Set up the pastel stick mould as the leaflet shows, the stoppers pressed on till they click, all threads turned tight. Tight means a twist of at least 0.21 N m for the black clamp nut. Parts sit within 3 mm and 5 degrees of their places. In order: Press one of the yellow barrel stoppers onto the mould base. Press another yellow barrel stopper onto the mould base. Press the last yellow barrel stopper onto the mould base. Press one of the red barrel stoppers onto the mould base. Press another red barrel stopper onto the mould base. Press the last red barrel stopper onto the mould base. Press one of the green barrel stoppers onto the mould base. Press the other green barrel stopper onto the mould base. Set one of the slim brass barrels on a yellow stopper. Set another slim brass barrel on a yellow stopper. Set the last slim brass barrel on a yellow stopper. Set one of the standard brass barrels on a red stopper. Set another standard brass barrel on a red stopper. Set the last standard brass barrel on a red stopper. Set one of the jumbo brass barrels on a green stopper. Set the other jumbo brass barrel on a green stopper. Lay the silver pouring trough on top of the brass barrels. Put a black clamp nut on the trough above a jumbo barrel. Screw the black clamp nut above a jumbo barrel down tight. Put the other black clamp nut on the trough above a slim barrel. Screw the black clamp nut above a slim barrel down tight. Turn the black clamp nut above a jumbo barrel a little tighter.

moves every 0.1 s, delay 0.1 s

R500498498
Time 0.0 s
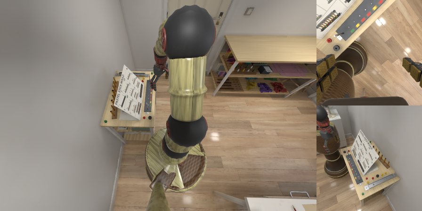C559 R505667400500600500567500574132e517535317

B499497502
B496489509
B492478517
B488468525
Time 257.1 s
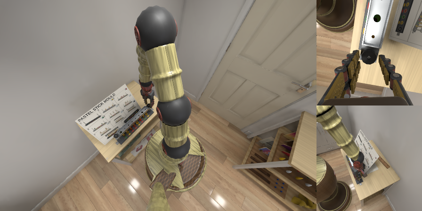C559 R481704379500600500408500539041e500541335

R499499499500473500500
R500498499500489500500
R500498499
hold
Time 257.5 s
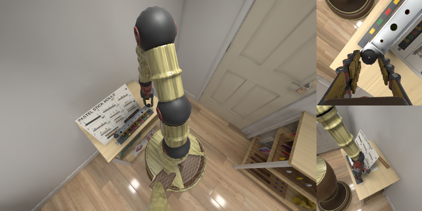C559 R481704379500600500400500500036e500541335

hold
hold
hold
R500499498500503500500
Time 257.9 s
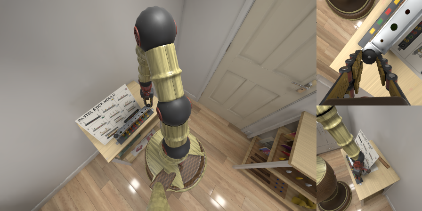C559 R481704379500600500400500500030e499541335

R501499498500518500500
R502499498500535500500
R503499496500545500500
R502499496500547500500
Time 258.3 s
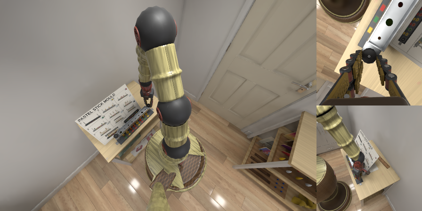C559 R481704379500600500403500523029e500541334

R502499495500547500500
R501498495500545500500
R501498496500530500500
R500498497500514500500
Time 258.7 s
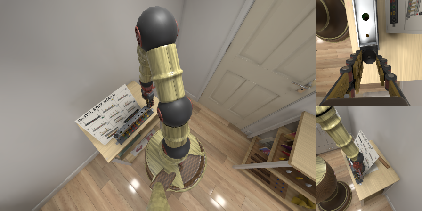C559 R482704378500600500434500575028e500541334

hold
hold
R500498498499503500512
hold
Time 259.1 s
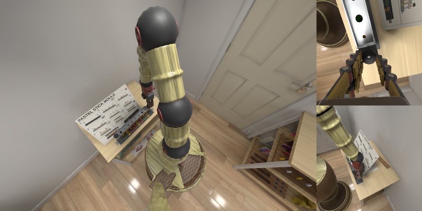C559 R482704378500600500442500581029e500541334

hold
hold
R500499499500502500500
R500499499
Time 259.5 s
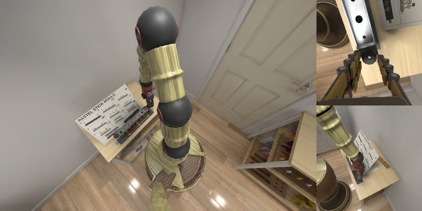C559 R482704378500600500443500582040e501541334

R500497499
R501487499
R499477497500502500500
R490475487500511500500
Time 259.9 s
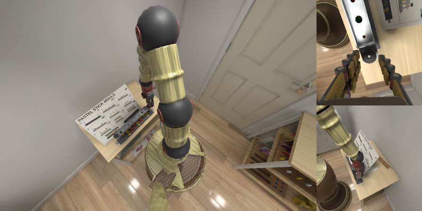C559 R482701378500600500444500583041e501540333

R480482475500521500500
R472490467500529500500
R469495464500532500500
R469497463500534500500
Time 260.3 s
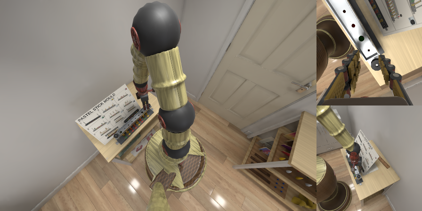C559 R473695368500600500473500596041e500536323

R469498463500534500500
R469498463499534501500
R468498463499534501500
R468498463500534501500
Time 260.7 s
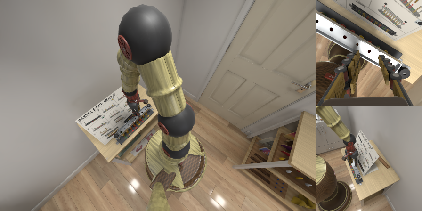C559 R461694354501600501520499598041e495534315

R469498463500534501500
R469498463499534501500e483500488
R469498463499533501500e482501489
R469499463499533501500e482502488
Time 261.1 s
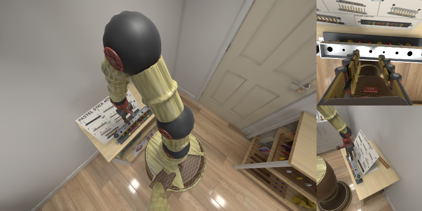C559 R447694339501600501563499577041e490534308

R469500463499534501500e483504488
R469501464499534502500e482505488
R470502465499534502500e480506489
R473506467499531501500e477508490
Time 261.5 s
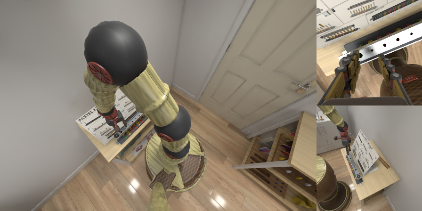C559 R434695324501600501592499540041e483535302

R476508470499527501500e476510492
R482510477499521501500e479510494
R488509484499516501500e483508497
R495505492499509501500e489506499
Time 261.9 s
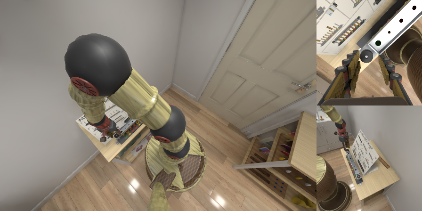C559 R425698313501600501600499505041e475538298

Re494503500
hold
hold
R501499499
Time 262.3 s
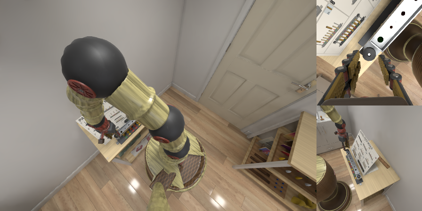C559 R424699312500600500600500500041e473539298

hold
R501502500
R502507501
R502510501
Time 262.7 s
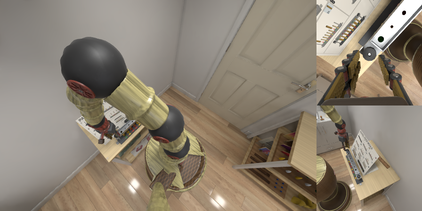C559 R424700312500600500600500500041e473539298

R501509500
R501506500501500500460
hold
R501499500500500501500
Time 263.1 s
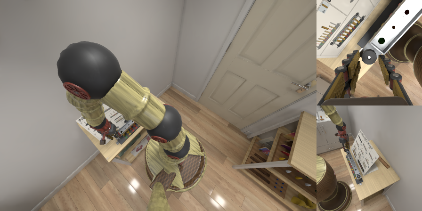C559 R424704312501600500600499500041e469541299

hold
hold
hold
hold
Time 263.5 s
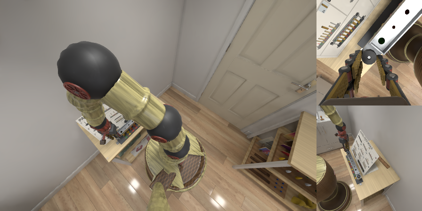C559 R424704312500600500600500500031e469541299

hold
hold
hold
R500498500500510500500
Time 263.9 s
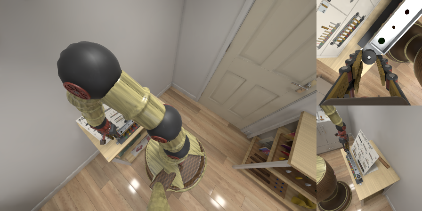C559 R424704312500600500600500500031e469541299

R499498500500527500500
R498498501500541500500
R498498502501546500500
R499498503501547500500
